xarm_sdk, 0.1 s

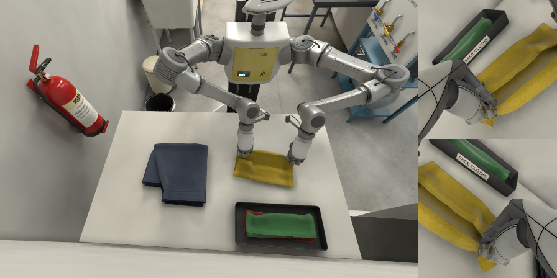R 571 -42 59, -11 2 -99, 99 -6 -11, 0, tips 17 39 134, 21 55 136, 6 54 135, -11 51 131. L 600 156 60, -10 2 -99, -96 26 10, 0, tips 16 -38 135, 25 -54 136, 6 -55 136, -11 -52 131. Base. Camera 984 -165 919, -48 -6 -87, -5 100 -4
right.set_servo_cartesian([570.5, -41.9, 59.2, -173.8, -0.7, 86.3])
right.set_gripper_position(0)
right.move_thumb(16.6, 38.8, 134.5)
right.move_index(21.5, 55.4, 136.0)
right.move_middle(6.1, 53.7, 134.6)
right.move_ring(-11.2, 50.9, 131.5)
left.set_servo_cartesian([600.1, 156.3, 60.3, 174.0, -0.6, -105.3])
left.set_gripper_position(0)
left.move_thumb(16.4, -38.4, 135.4)
left.move_index(25.0, -53.9, 135.6)
left.move_middle(6.2, -54.7, 135.7)
left.move_ring(-11.5, -51.7, 131.3)
base.move(0.0, 0.0, 0.0)

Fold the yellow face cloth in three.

right.set_servo_cartesian([588.9, -44.9, 72.1, -169.0, -0.9, 86.2])
right.move_thumb(19.3, 63.1, 124.9)
right.move_index(21.5, 38.3, 128.9)
right.move_middle(5.5, 48.9, 132.1)
left.set_servo_cartesian([618.1, 153.7, 72.7, 169.0, -1.2, -105.2])
left.move_thumb(20.3, -66.3, 124.3)
left.move_index(21.3, -39.6, 129.8)
left.move_middle(5.8, -47.6, 132.1)
left.move_ring(-11.5, -51.6, 131.3)
